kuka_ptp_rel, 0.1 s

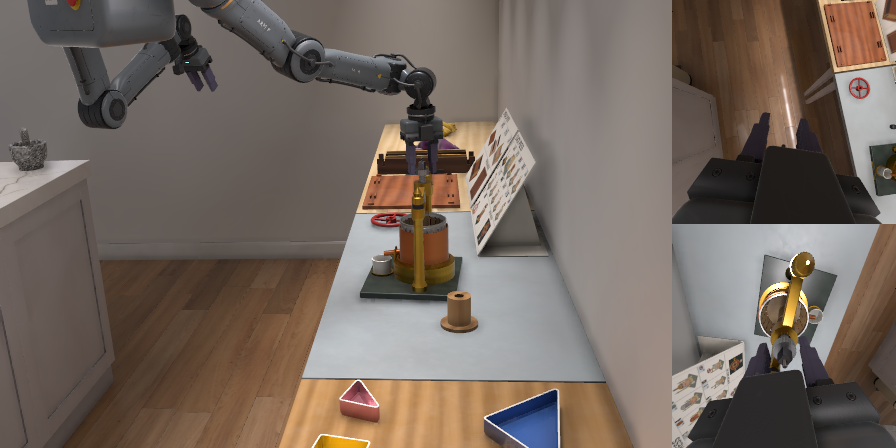R joints 47 -2 14 35 53 -75 64, 619 -329 300, 0 0 -100, -83 56 0, 43. L joints 8 3 16 115 3 -90 -2, 529 402 476, 52 17 -84, 30 -95 0, 40. Torso joints 729. Base. Camera -842 -1476 758, 67 67 -30, 69 -72 -5

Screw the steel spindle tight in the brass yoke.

R: PTP_REL {A1 -1.99, A2 0.88, A3 -2.34, A4 2.86, A5 -4.81, A6 -2.53, A7 -6.07}
